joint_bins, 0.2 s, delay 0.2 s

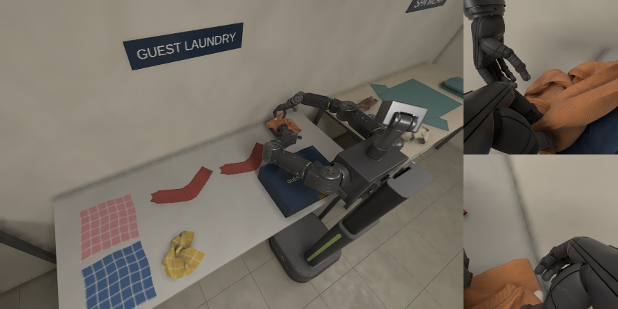R joints 88 15 -100 44 108 -48 -21, 700 -78 136, -3 -2 -100, 72 69 -3, 39, tips 13 14 105, 17 66 105, 3 66 105, -11 66 102, -24 68 92. L joints 74 17 -104 87 2 -48 96, 617 -57 74, 43 -20 -88, -83 31 -47, 0, tips 14 -32 104, 19 -46 107, 2 -44 107, -10 -39 103, -23 -40 92. Torso joints 715. Base. Camera -134 838 1116, 54 -34 -77, -49 -87 5

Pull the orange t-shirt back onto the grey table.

123 126 130 123 127 131 124 125 128 128 128 128 128 128 128 128 128 128 128 128 128 128 128 128 128 128 128 128 128 128 0 128 128 128 128 128 128 128 128 128 128 128 128 128 128 128 128 128 128 128
